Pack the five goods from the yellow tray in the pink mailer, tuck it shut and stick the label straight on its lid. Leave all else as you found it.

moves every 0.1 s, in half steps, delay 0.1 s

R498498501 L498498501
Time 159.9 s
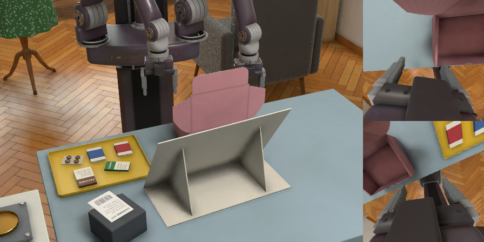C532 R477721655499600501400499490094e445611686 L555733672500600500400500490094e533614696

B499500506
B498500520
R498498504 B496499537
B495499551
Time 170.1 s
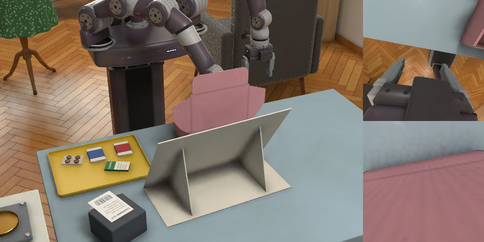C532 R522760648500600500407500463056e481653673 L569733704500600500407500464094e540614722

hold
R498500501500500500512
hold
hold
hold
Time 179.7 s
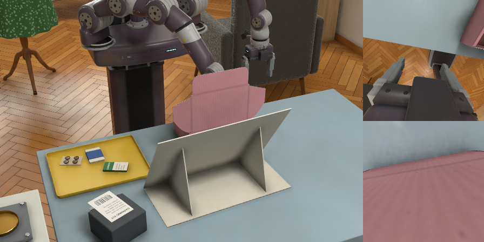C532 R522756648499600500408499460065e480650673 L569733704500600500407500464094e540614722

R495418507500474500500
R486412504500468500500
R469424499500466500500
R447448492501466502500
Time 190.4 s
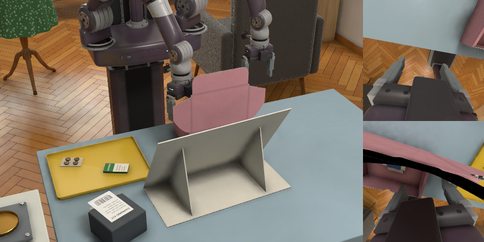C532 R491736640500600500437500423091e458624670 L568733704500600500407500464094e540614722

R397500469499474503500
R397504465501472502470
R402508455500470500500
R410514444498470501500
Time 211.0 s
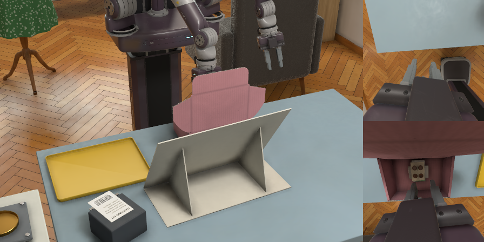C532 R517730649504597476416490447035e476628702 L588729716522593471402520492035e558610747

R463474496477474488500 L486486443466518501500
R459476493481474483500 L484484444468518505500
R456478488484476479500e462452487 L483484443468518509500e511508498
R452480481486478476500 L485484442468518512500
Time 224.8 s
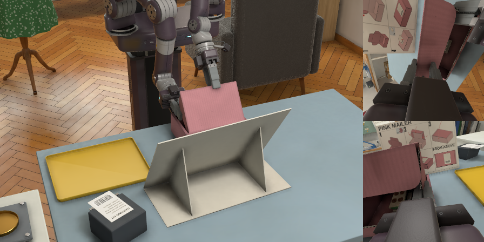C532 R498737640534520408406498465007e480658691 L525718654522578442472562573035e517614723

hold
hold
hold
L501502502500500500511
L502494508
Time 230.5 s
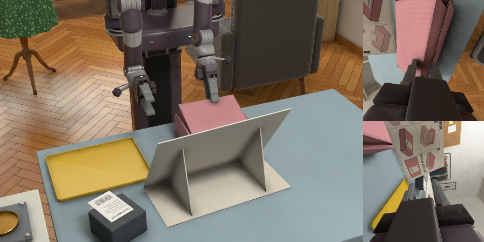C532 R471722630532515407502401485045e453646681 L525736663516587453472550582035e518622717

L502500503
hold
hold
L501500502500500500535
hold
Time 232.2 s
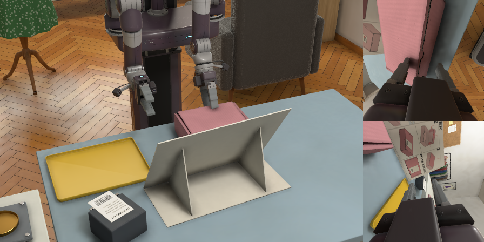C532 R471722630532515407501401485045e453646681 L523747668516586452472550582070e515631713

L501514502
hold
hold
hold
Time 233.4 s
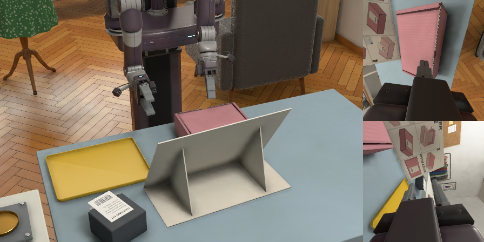C532 R471722630532515407501401485045e453646681 L523731661504585447490553584000e522618721

L500454463491536501500
L499454466492536502500
L498456469494538501500
L499458466494538501500
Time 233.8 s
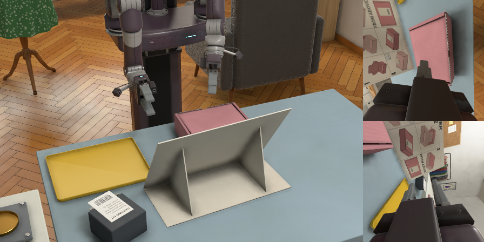C532 R471722630532515407501401485045e453645681 L523721653489582443513558581000e528614722

L498462469494534501500
L499466478494530501500
L498474485496522500500
L499484491497514499500
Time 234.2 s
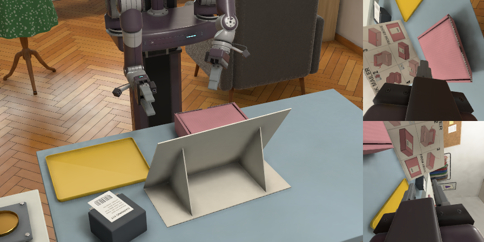C532 R471723630532515407501401485045e453645681 L523713646475579444532561573000e532613722

L500490496
hold
hold
hold
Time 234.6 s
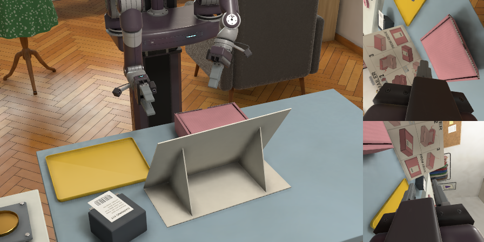C532 R471722630532515407501401485045e453645681 L523712645473579445535561571000e532613722

hold
hold
L502500503
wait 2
L499498503
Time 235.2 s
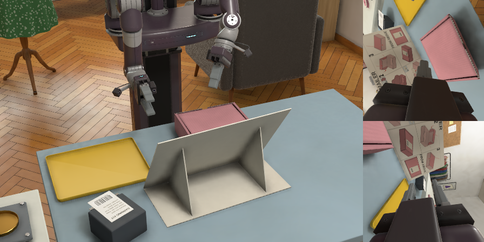C532 R471722630532515407501401485045e453646681 L523712645473579445535561571000e532613722

hold
B501499500
B505493500
B514483499
B524472498
B531463497
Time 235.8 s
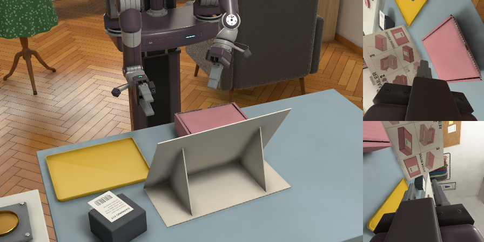C532 R468722626532515406502401485045e448646674 L520711641473578444535562570000e528613714

B534457497
B534458498
B531462498
B524470498
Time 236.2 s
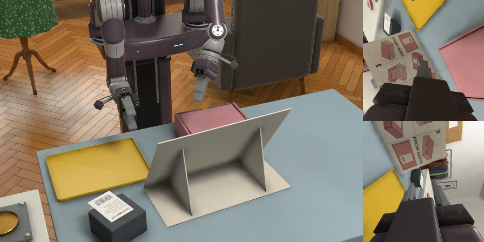C532 R454723603531515406501401484045e436645654 L506712618473579445536561571000e516613693

B516480499
hold
hold
hold
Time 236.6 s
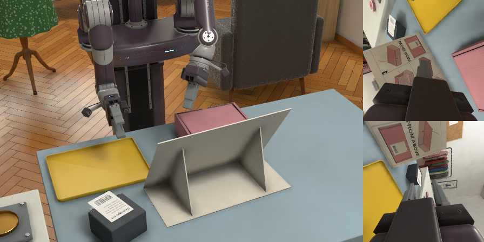C532 R449723596531515406501401484045e432645649 L502712611473579445536561571000e512613688

hold
hold
hold
hold
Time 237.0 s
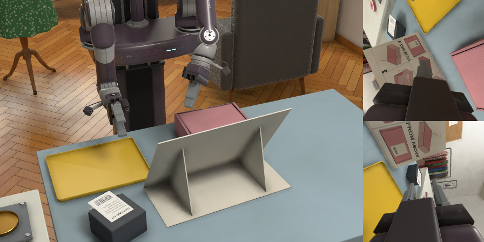C532 R450723597531515406501401485045e432646648 L502712611472579445536561570000e512613688

hold
R501496502500500500493 Le500506504
R493500483498498501500
R483504463499496503500
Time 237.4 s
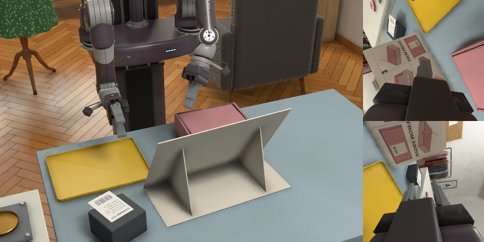C532 R450723596531515406501401485038e431646648 L502712612472579445536561570000e512614689

R473508437499494503500
R465510419500492504500
R461512412500490504500
R458512407499488505500
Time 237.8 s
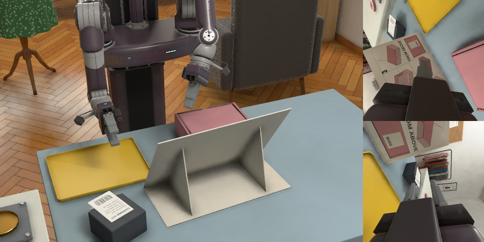C532 R444725581536515408504401486038e420649643 L502712611472579445536561570000e512614689

R458512404500488507500
R459512406501490506500
R462510414500492504500
R466508425500492504500
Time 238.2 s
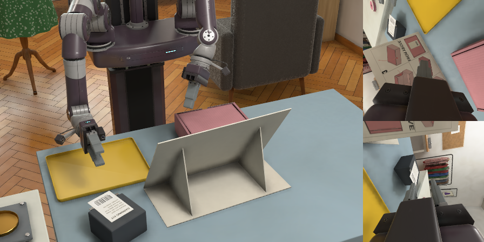C532 R435728559543515411509401487038e410657638 L502712611472579445536561570000e512614689

R475506445500494504500
R484502468500498504500
R495498487
R499498498
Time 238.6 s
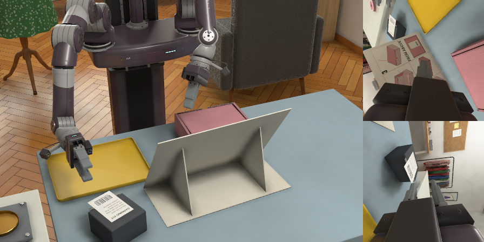C532 R430730548546516413512401488038e407662636 L502712611472579445536561570000e512614689

R502498503500500500500
hold
R503500501
R510516494
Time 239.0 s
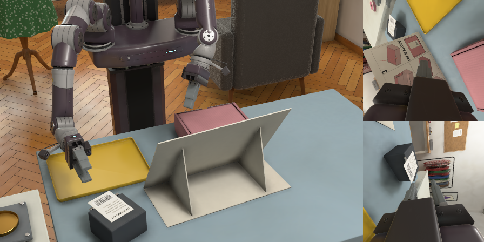C532 R430730548546517413512402488038e407662636 L502712611472579445536561570000e512614689

R520536486
R527548480
R531552478
R529536479
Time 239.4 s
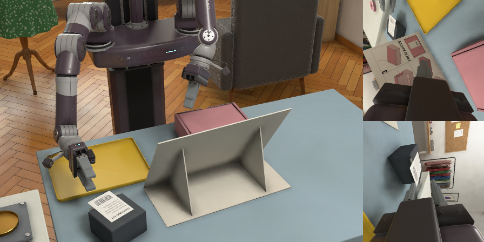C532 R435738544546517413512402488038e411674634 L502712611472579445536561570000e512614689

R527516480500502500486
R525504479
R522500483
R513496490500500500500
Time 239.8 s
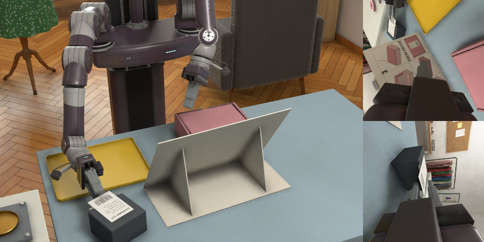C532 R440742538546516413512401488024e414681634 L502712611472579445536561570000e512614689

hold
hold
R501498502500500500476
hold
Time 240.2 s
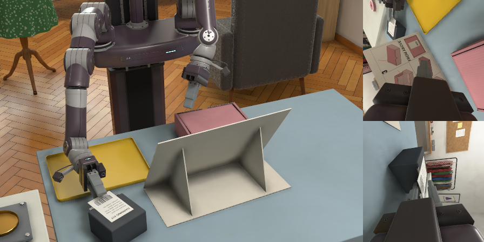C532 R441742537546517413512401488023e415681634 L502712611472579445536561570000e512614689

hold
hold
hold
hold
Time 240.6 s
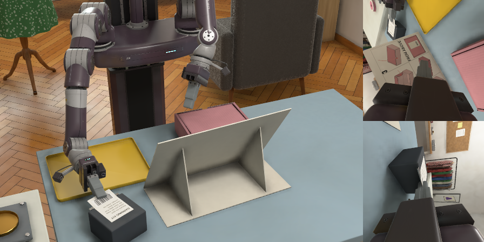C532 R441742537546517413512402487000e415681634 L502712611472579445536561570000e512614689

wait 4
R502496503
hold
hold
R488492516
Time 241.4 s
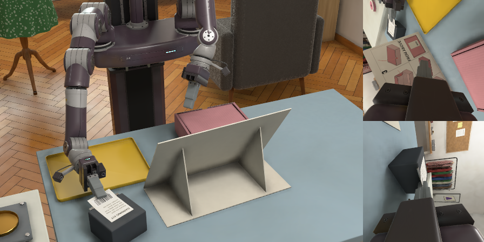C532 R441742537546517413512402487000e415681634 L502712611472579445536561570000e512614689

R476484530
R467470540497500499500
R462456543496500498500
R459442553495500496500
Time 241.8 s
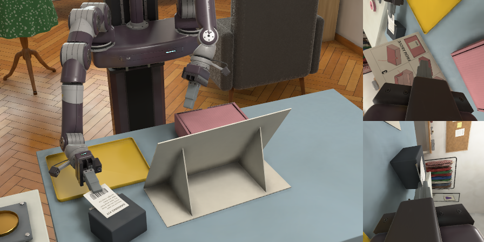C532 R436738544546516413511401488000e410671635 L502712611472579445536561570000e512614689

R461436564494500494500
R481448580493504495500
R505466592494506497500
R524480597496508498500
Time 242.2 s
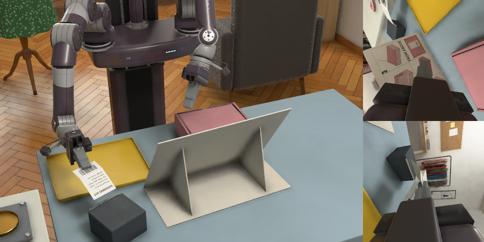C532 R430727559544511411508401491000e407657640 L502712611472579445536561570000e512614689

R540490597496510498500
R555494591496510498500
R564496583495510496500
R571496579494512497500e588504512
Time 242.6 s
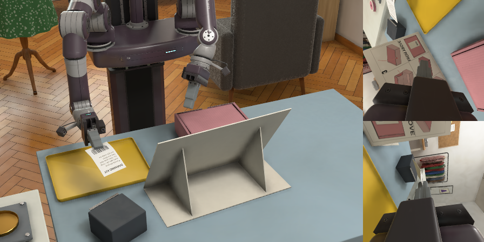C532 R439726579537510408506400492000e419653644 L502712611472579445536561570000e512614689

R576496576495512499500e603508519
R580496571495512499500e613508527 Le501502497
R583494568494512497500
R585494567495512496500
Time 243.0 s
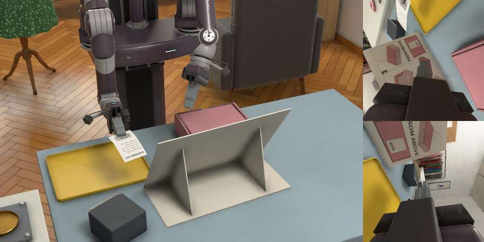C532 R455725595528506404504400495000e442654650 L502712611472579445536561570000e512614688

R586496568496512498500
R585494567495512499500
R585494567496512498500
R585496567496512498500
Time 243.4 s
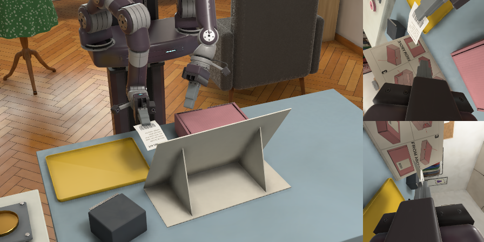C532 R473725609520503402502400497000e466655667 L502712612472579445536561570000e512614688

R581496564496512498500
R573496559496512498500
R561496550499510498500
R542498536499506498500
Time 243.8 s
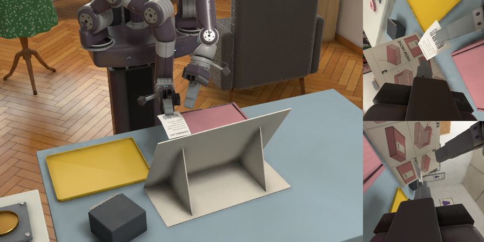C532 R490724623511500401500400500000e480656685 L502712612472579445536561570000e512614688

R524498521
R509498508
R501498502500500500500
hold
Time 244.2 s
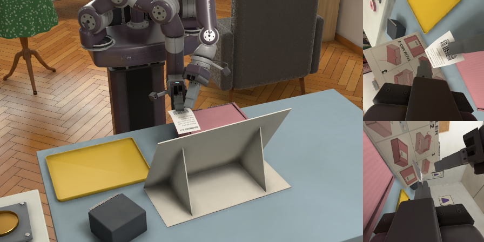C532 R495724626509500400500400500000e481657688 L502712612472579445536561570000e512614688

hold
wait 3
R496498500
hold
hold
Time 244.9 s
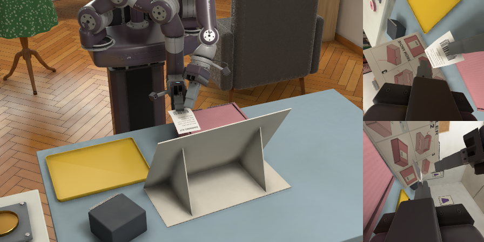C532 R495724626509500400500400500000e481656687 L502712612472579445536562570000e512614688

hold
B498503500
B492513499
B484526497
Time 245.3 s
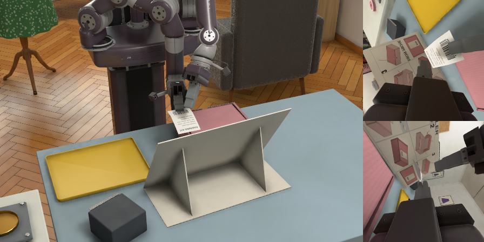C532 R495724627509500400500400500000e483656690 L503712613473579445536561571000e514614690

B477537496
B472544495
B471547495
B473544496
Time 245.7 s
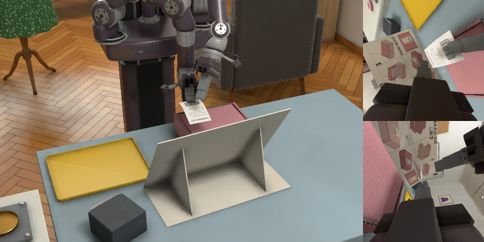C532 R508724645507500400500400500000e495656706 L515712631471579445537562570000e526613707

B477536496
B484525497
B492513499
hold
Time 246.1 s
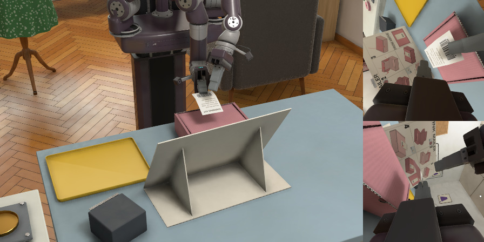C532 R516724656506500400500400500000e503656716 L523712641471579445537562569000e534614717

hold
hold
hold
hold
